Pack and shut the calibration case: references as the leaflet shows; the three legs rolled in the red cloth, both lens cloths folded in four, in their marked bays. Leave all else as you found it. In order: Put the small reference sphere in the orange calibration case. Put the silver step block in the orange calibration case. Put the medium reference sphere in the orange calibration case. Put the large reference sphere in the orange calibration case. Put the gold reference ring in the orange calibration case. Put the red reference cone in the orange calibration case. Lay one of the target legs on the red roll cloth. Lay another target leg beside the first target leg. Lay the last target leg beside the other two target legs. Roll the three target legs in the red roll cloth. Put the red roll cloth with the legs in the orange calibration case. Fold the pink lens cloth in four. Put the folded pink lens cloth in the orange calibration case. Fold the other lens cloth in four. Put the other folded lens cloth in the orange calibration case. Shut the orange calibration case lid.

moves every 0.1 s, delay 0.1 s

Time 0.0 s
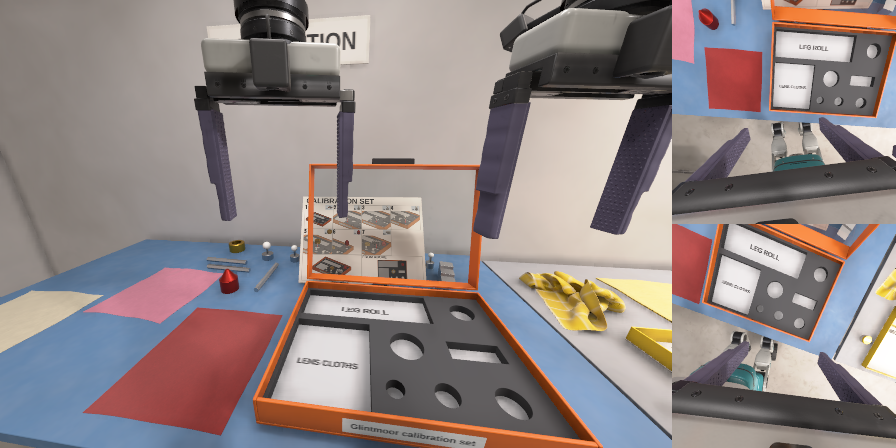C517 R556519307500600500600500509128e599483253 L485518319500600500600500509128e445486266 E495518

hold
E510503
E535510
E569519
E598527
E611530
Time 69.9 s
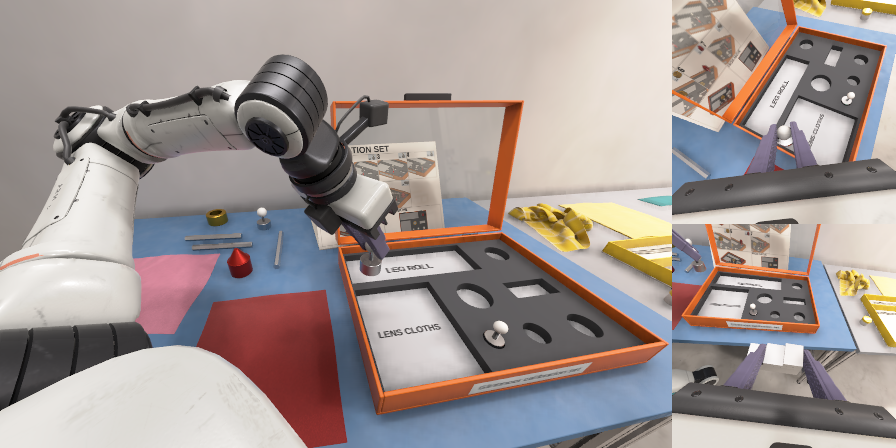C529 R603555256496568573600500505067e607550144 L520558330542582539568501426024e424513333 E545530

L544503489499503499500e543478501
L544502490e543480499
L543502490500502499500e544484497
L544502489500502499500
L544502490500502499500
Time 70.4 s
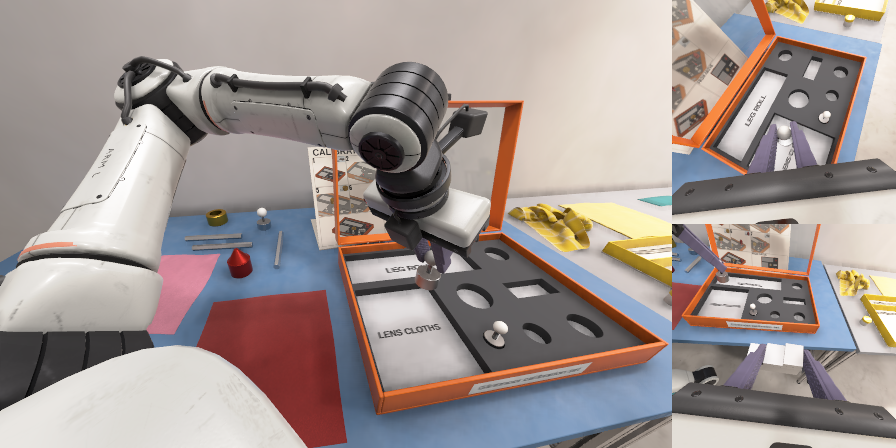C529 R603555256496568573600500505067e607550144 L544560324543582537565500424024e449502334 E545530

L544503490500502499500
L543503490500502499500
L543504490500502499500e540497489
L544505490501502499500
L543507491501502499500
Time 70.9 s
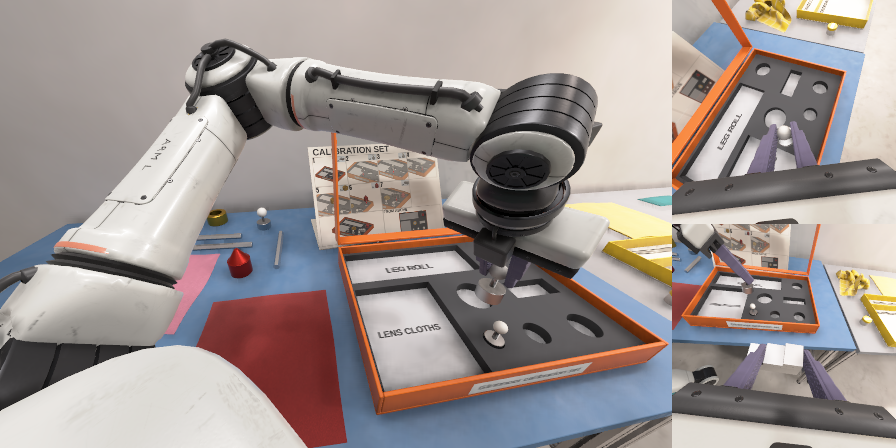C529 R603555256496568573600500505067e607550144 L568562318544582535562500422024e472499330 E545530

L541512492500502499500
L538517494
L528524498e526512493
L517528501e517512497
L510525503e510511500
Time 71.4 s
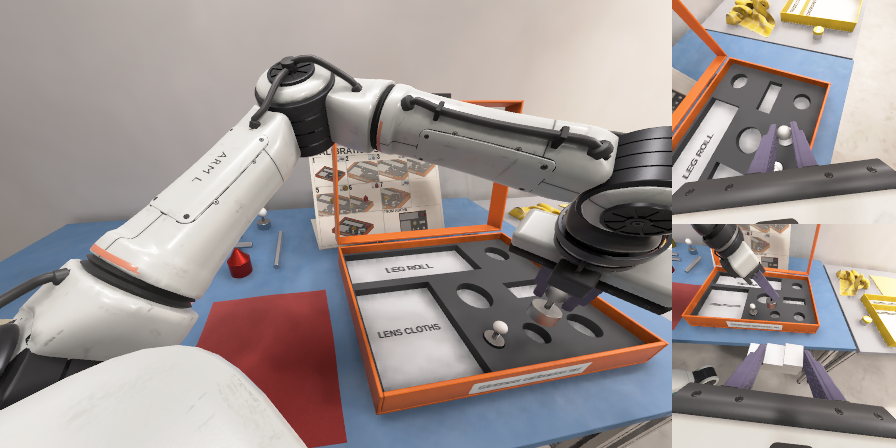C529 R603555256496568573600500505067e607550144 L588569314545582535561500420024e492504324 E545530

L506518502
L503509501
hold
hold
hold
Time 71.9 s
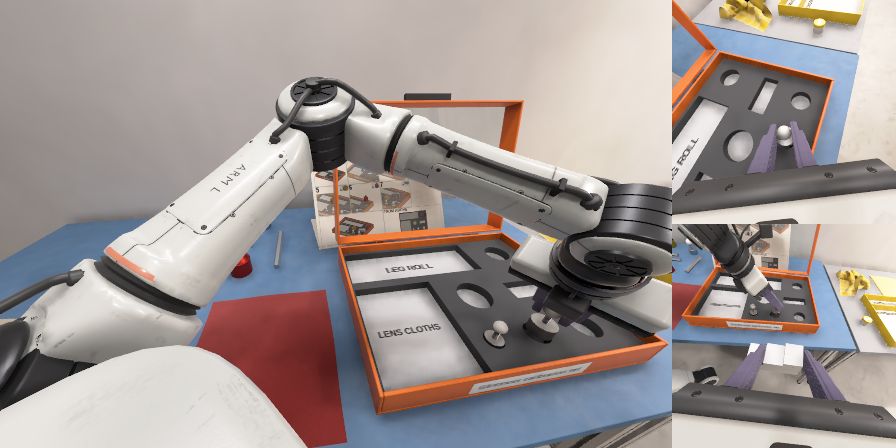C529 R603555256496568573600500505067e607550144 L592579315546582535561500420024e495507324 E545530

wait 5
L500500500
L500501500
L500503500
L499504499
L499505499
L499508500
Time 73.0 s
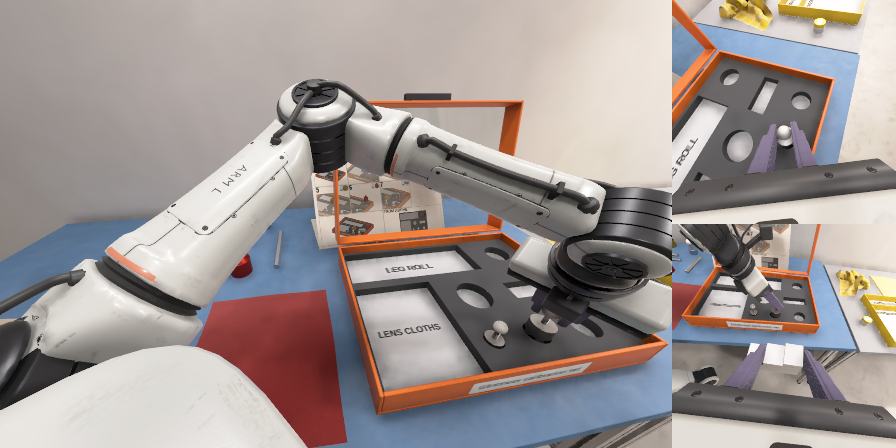C529 R603555256496568573600500505067e607550144 L592580315546582535561500421024e496508324 E545530

L500510500
L500513500
L500515500
L500517501
L501517502
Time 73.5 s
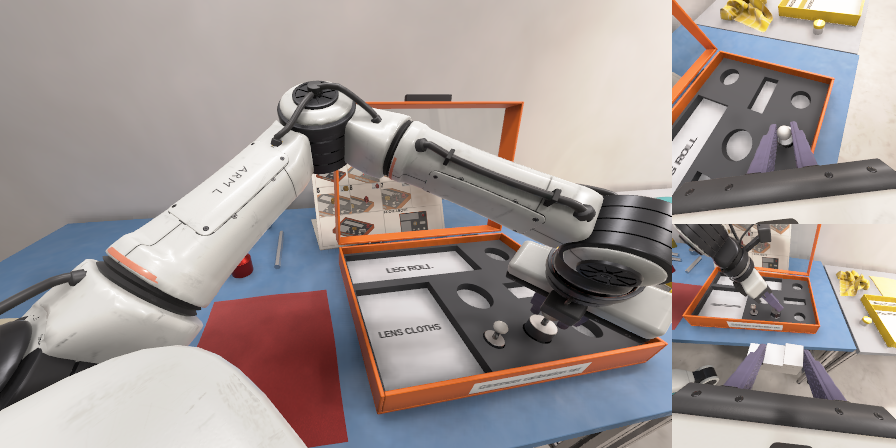C529 R603555256496568573600500505067e607550144 L592580315547581536561500421024e496508325 E545530

L502516502
L502515502
hold
L501513501
hold
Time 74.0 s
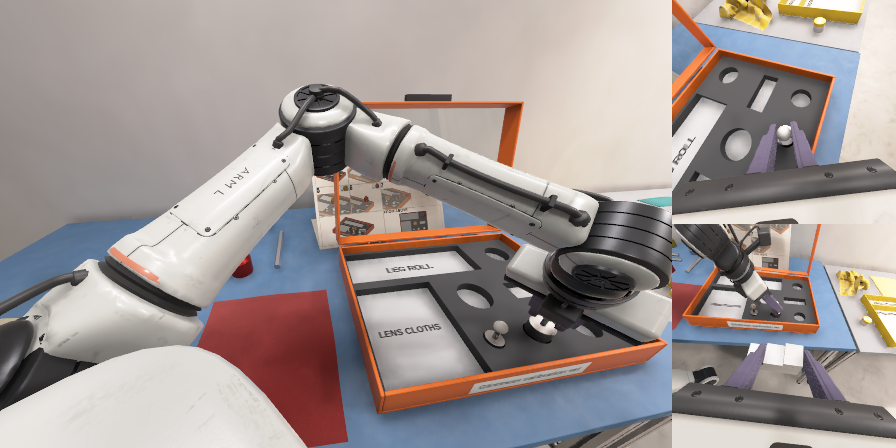C529 R603555256496568573600500505067e607550144 L592582315547581536561500420024e496509325 E545530

hold
L502508501
L502504501
L502500501
L502497501
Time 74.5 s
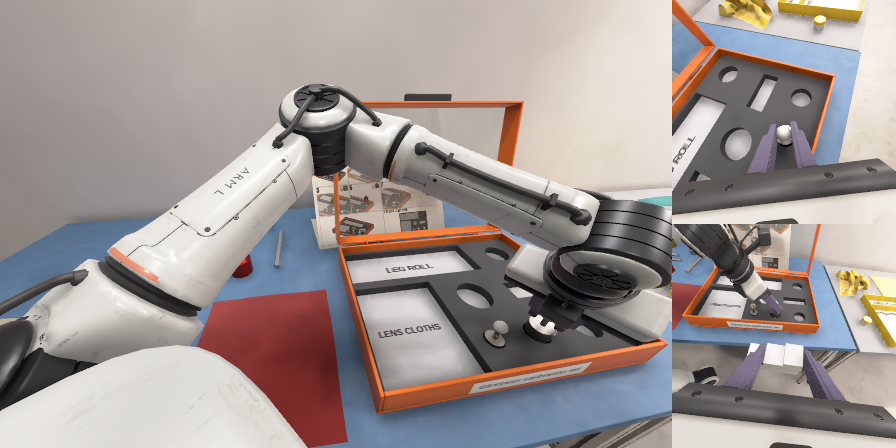C529 R603555256496568573600500505067e607550144 L592582315546582535561500421024e496509325 E545530

L501496501
L500497500
hold
hold
hold
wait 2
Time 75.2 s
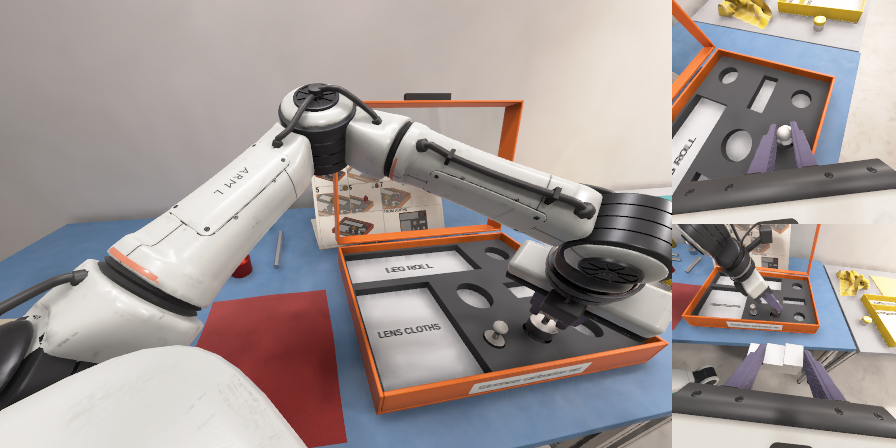C529 R603555256496568573600500505067e607550144 L592581315546582535561500420024e496509325 E545530

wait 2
L499499500
L498499499
L498500499
L499501500
L500503500
L500503500
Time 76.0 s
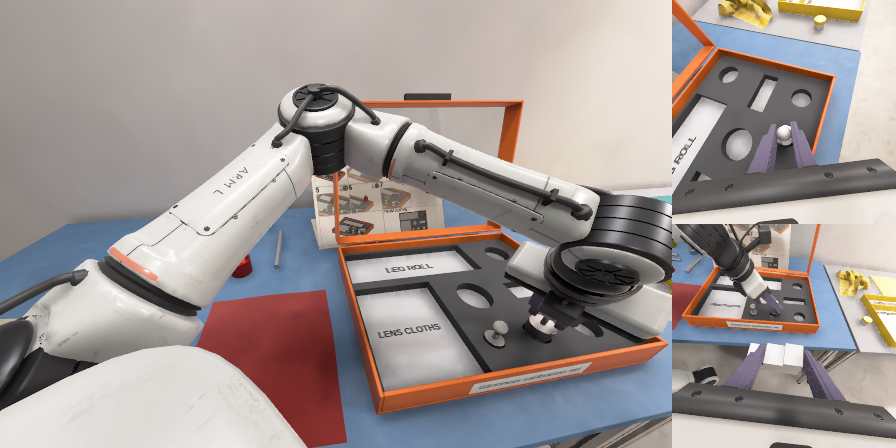C529 R603555256496568573600500505067e607550144 L591582315546582535561500420024e495509325 E545530

L499502499
L499503500
hold
Le500497498
hold
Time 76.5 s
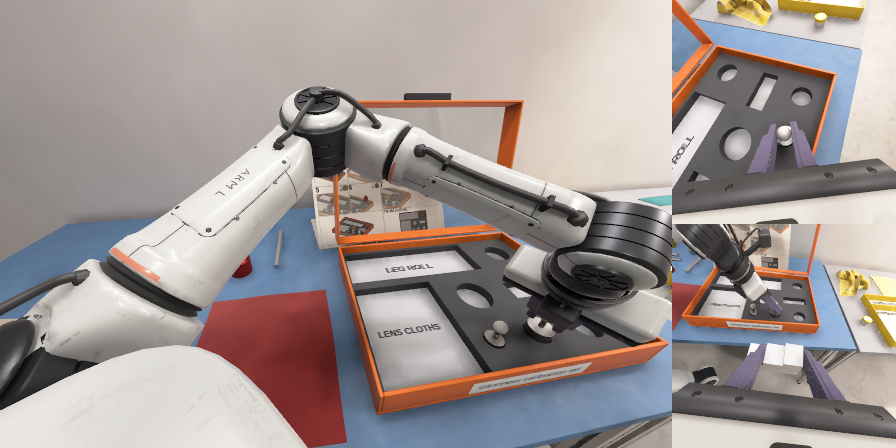C529 R603555256496568573600500505067e607550144 L591583315546582535561500420024e496510325 E545530

hold
L500500500
L500501500
L500503500
L500505499
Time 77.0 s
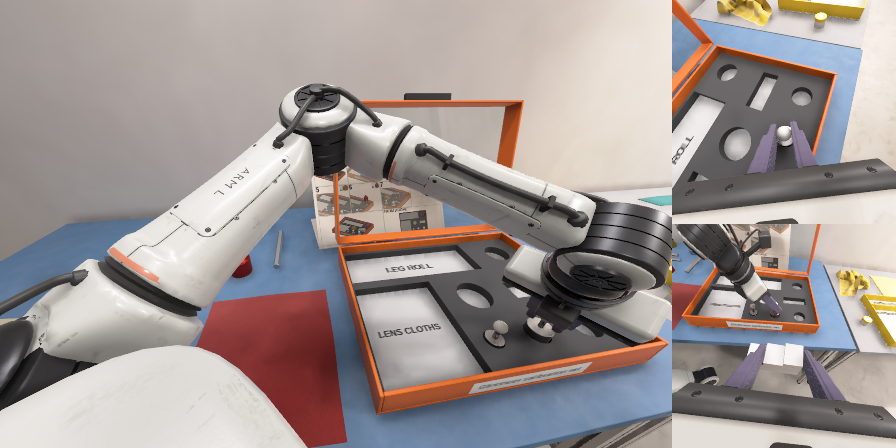C529 R603555256496568573600500505067e607550144 L591583315546582535561500420024e496509325 E545530

L500505499
L500505500
L499504500
L499502500
hold
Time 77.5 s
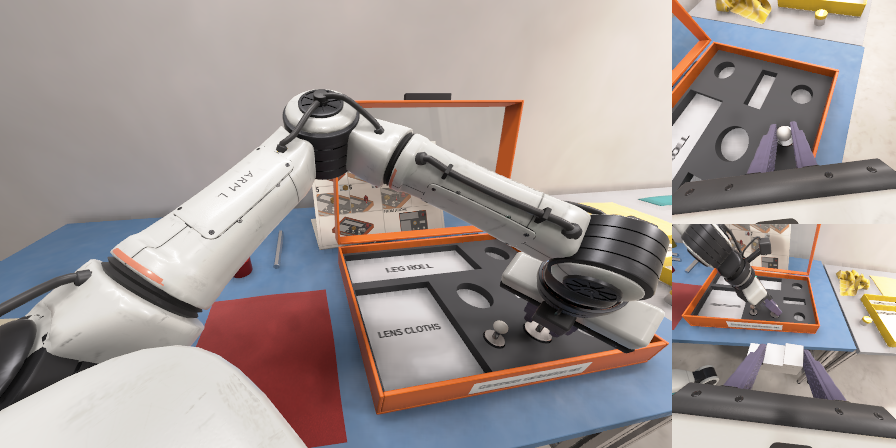C529 R603555256496568573600500505067e607550144 L591586315546582535561500420024e496510325 E545530

hold
L500501500500500501522
hold
hold
hold
hold
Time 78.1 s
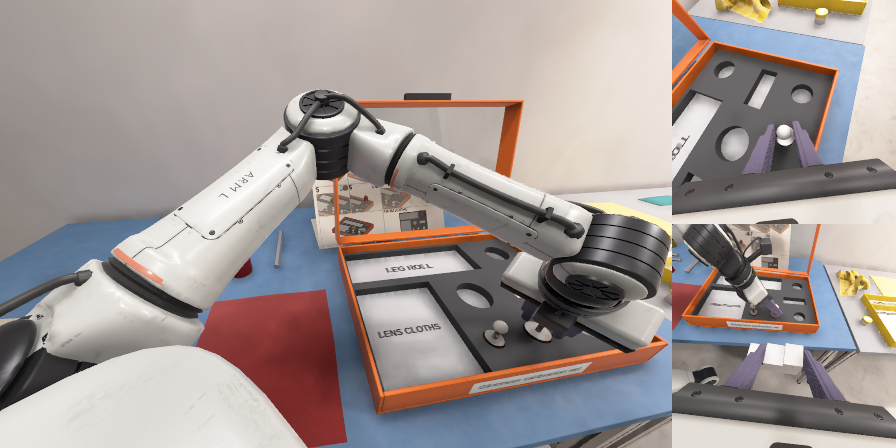C529 R603555256496568573600500505067e607550144 L591586315545582535561500420043e497510325 E545530

hold
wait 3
L499491499
L497482498
L496473497
L493467497500500500503e489483498
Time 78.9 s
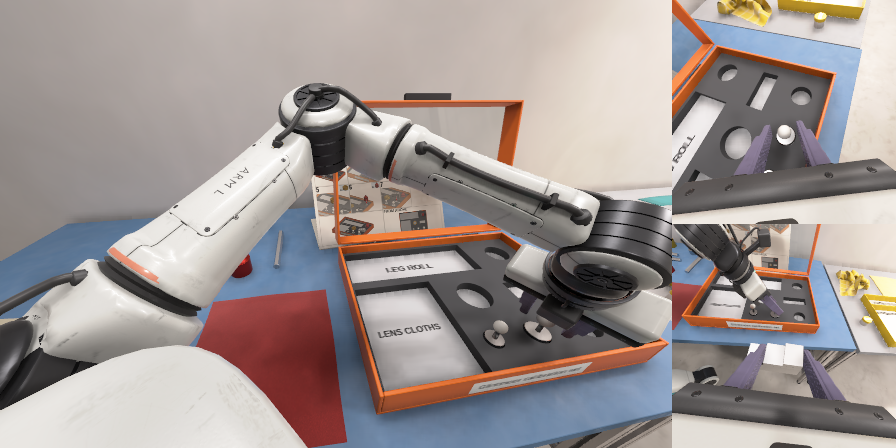C529 R603555256496568573600500505067e607550144 L591581314545582535560500420046e496509325 E545530

L483467500500499500500e480481501
L471471504500498500500e472483506
L463478508500497500500e466487510
L458484510500496500500e463490511
L456489511500496500500e461493511
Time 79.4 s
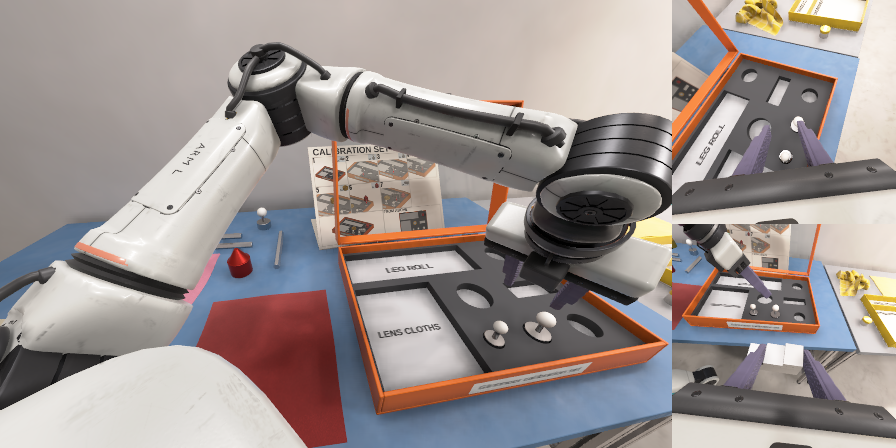C529 R603555256496568573600500505067e607550144 L577566316545582536563500422049e483500327 E545530

L455491512500496501500e460496510
L455493512500496501500e460499509
L454494512500495501500e459500507
L454494512500495501500
L454495513500495501500
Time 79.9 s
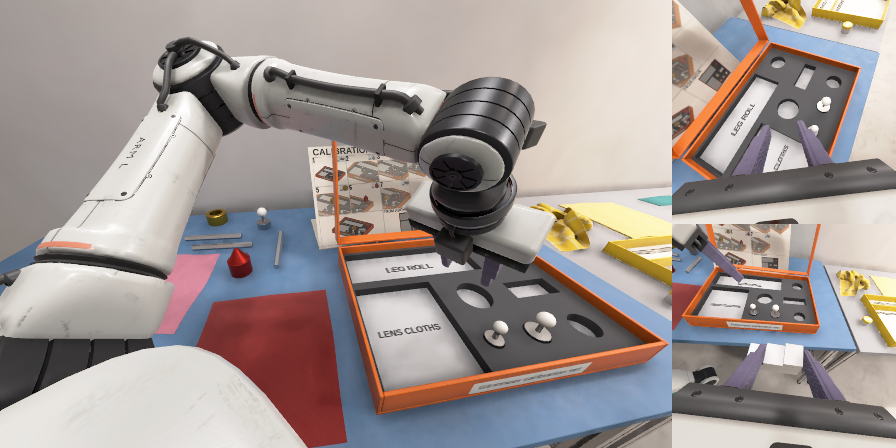C529 R603555256496568573600500505067e607550144 L552561322542581540569500427049e461499332 E545530

L455495513500496501500
L455494512499496501500
L454494512499495500500e455514498
L454494513500495500503
L455495514500495501500
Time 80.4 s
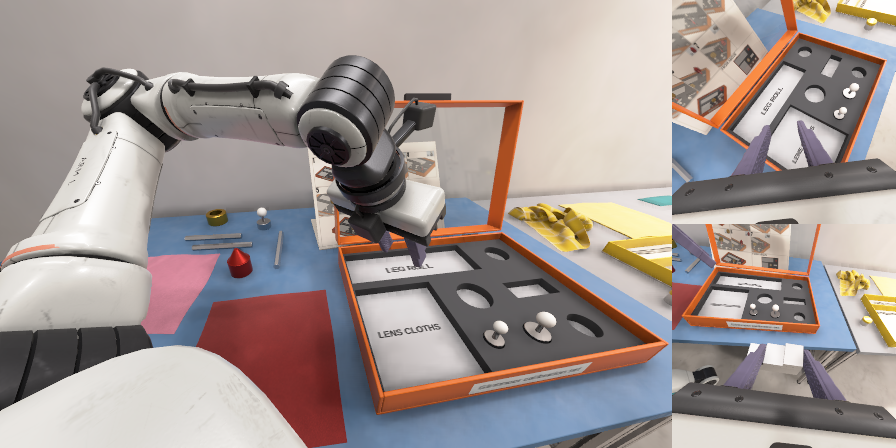C529 R603555256496568573600500505067e607550144 L527558329539582542574499433049e436505334 E545530

L455495515500495501500
L455496517500494501500
L456496518500493501500
L457497520500493501500
L457498522500493501500
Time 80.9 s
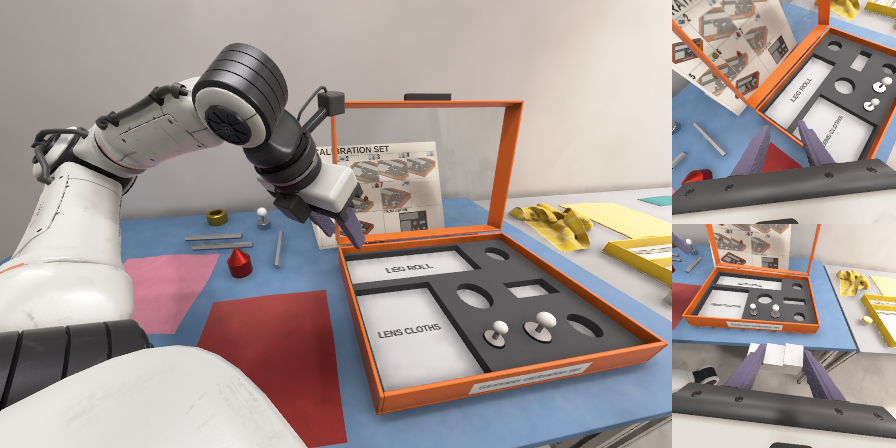C529 R603555256496568573600500505067e607550144 L503555338535582546581499441052e413521330 E545530

L458498525500492501500
L459499527500491501500
L460500529501490501500
L461502531500490501500
L463502533500490501500
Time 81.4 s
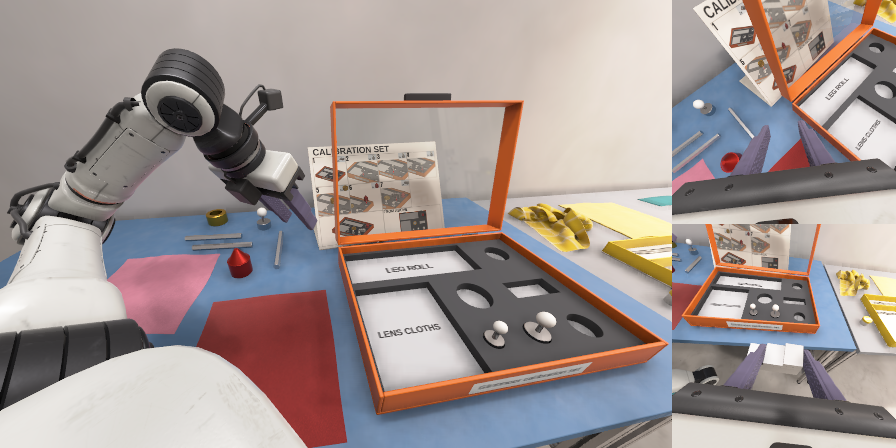C529 R603555256496568573600500505067e607550144 L481555352527582551589499453052e401540324 E545530

L465503534500489501500
L465503535501488501500
L465503535501488500500e496514493
L465503535501489500500e497513494
L465504535501489501500e497509495
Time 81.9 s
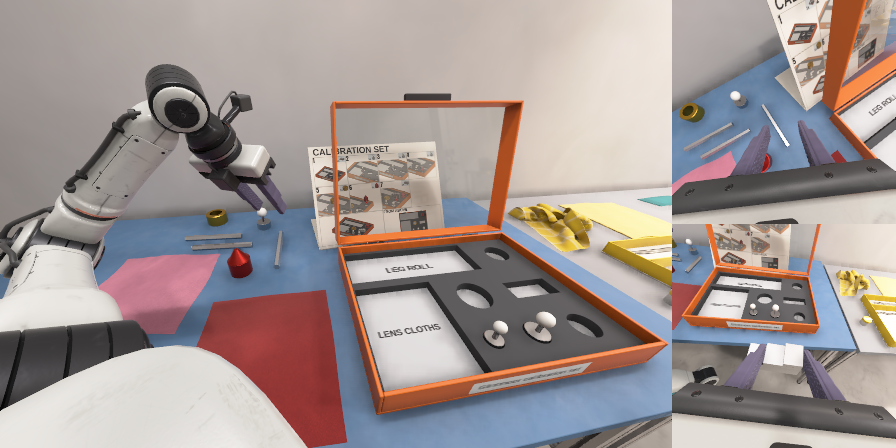C529 R603555256496568573600500505067e607550144 L461556370517582555596499472052e396550318 E545530

L466505535500489501500e497506496
L467505536500490500500
L469508537501491501500
L472511538501491501500
L480517538501493500500
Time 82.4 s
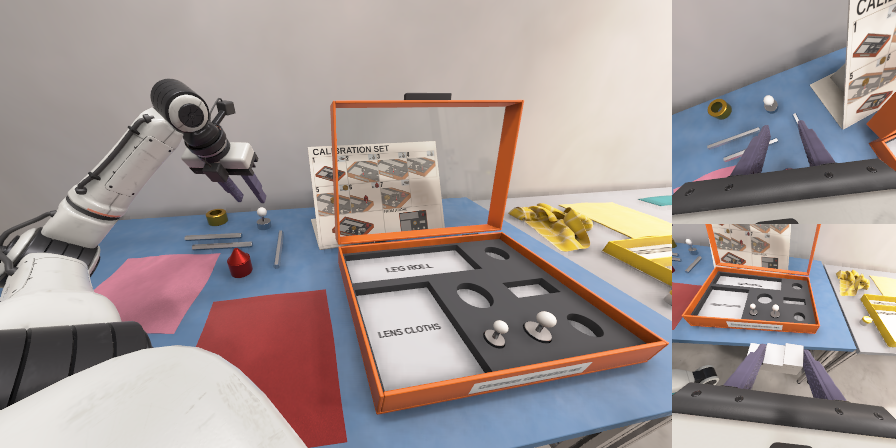C529 R603555256496568573600500505067e607550144 L444559390506582556599500490052e395553316 E545530

L487522538501496500500
L493523535
L497522531
L499518524
L499513517
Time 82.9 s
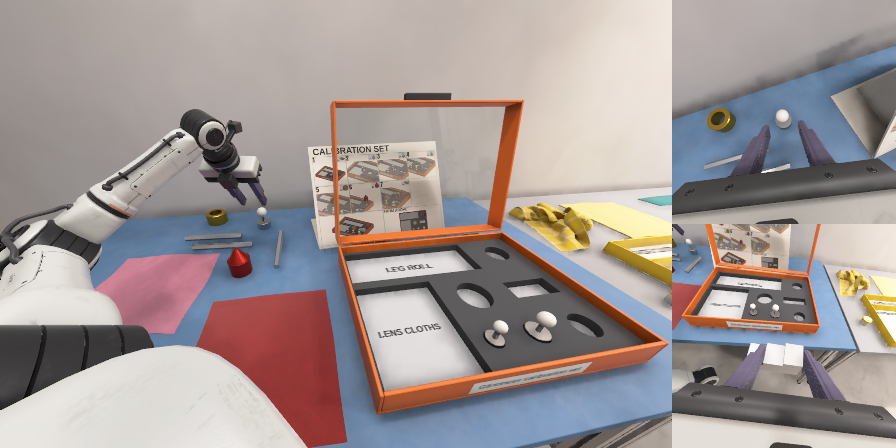C529 R603555256496568573600500505067e607550144 L439571408503582557600500495052e395551317 E545530

L499506510
Le502502502
hold
L500500500
hold
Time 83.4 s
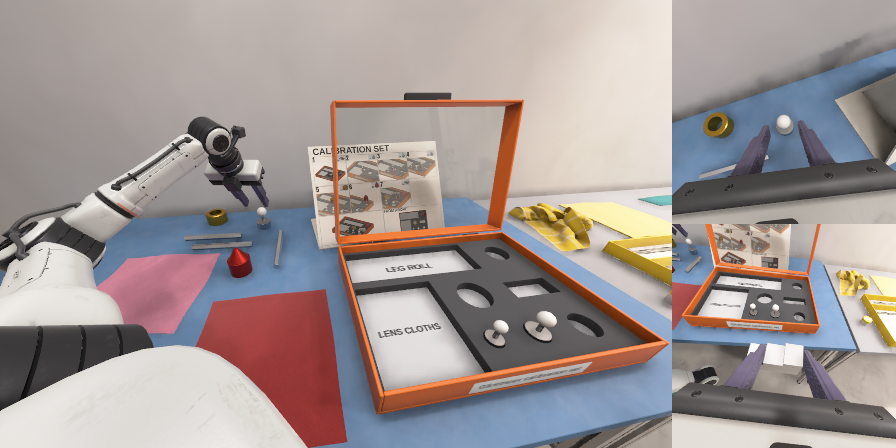C529 R603555256496568573600500505067e607550144 L439573411503582557600500495052e396550318 E545530

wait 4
L500503502
L500507505
L500511507
L500514509
L500517511
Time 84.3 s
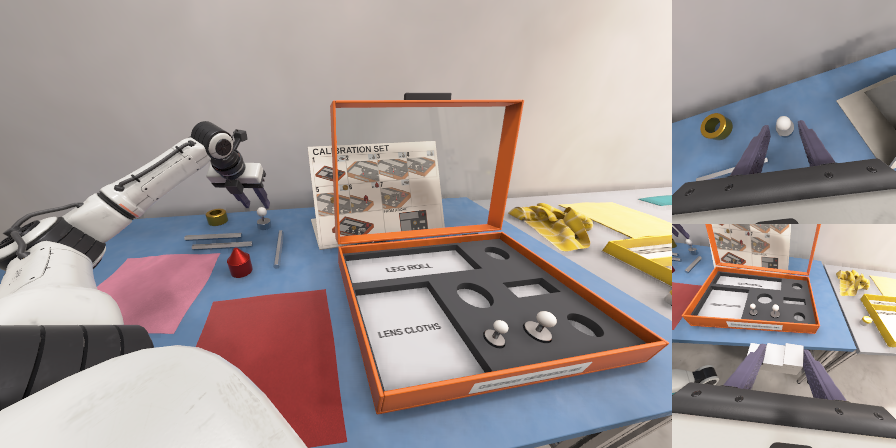C529 R603554256496568573600500505067e607550144 L439576413503582557600500495052e396550318 E545530

L501518512
L500517512
L500515510
L501512507
L501508505
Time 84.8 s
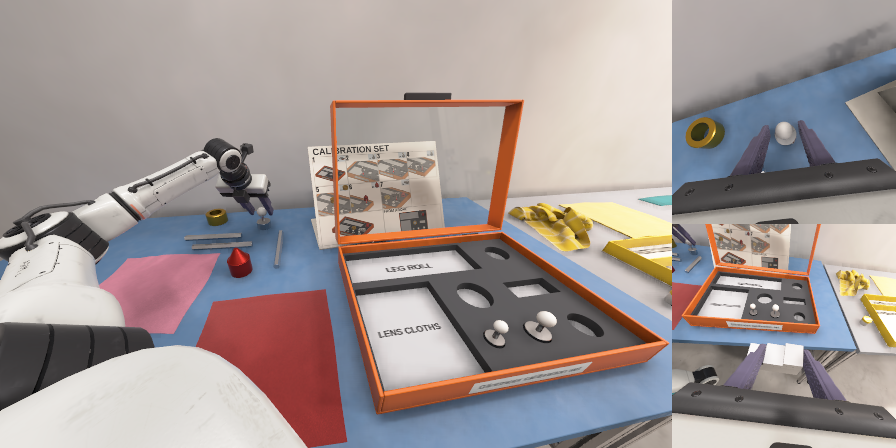C529 R603554256496568573600500505067e607550144 L439585419503582557600500495052e397548320 E545530

L500504503
hold
hold
L500500500500500500493
hold
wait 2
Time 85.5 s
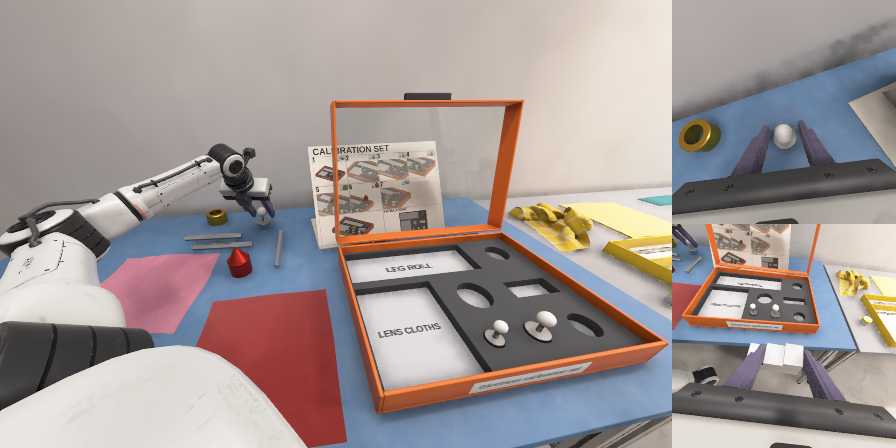C529 R603554256496568573600500505067e607550144 L439588421503582557600500495052e398547320 E545530

L499499500500500500493
hold
L500500500500500500493
hold
L500500500500500500493
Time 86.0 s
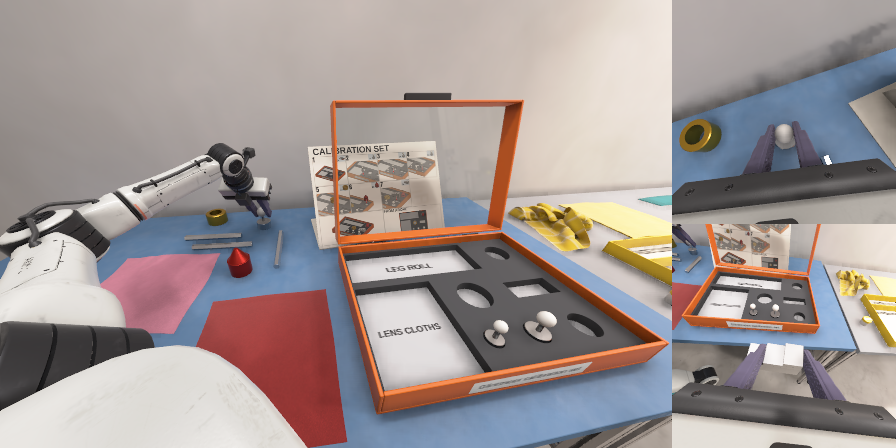C529 R603554256496568573600500505067e607550144 L439587421503582557600500495031e398547320 E545530

hold
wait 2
L500493498
L500484497
L501472496
L501465493
